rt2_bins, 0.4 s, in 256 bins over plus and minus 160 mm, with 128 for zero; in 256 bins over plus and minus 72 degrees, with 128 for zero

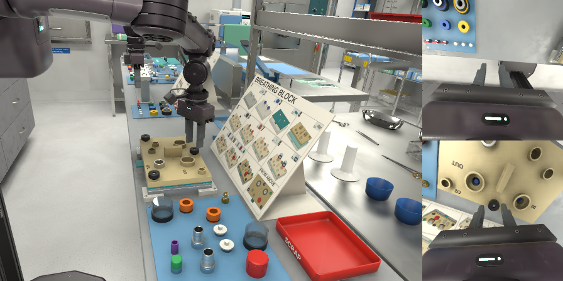R 503 -17 945, 0 0 -100, -47 88 0, 36. L 368 389 1021, 0 0 -100, 0 -100 0, 27. Base. Camera 297 -837 1321, 27 87 -40, 96 -28 6

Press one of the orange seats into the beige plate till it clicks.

0 112 79 137 128 128 191 146 128 128 128 128 128 128 193 128 128 128
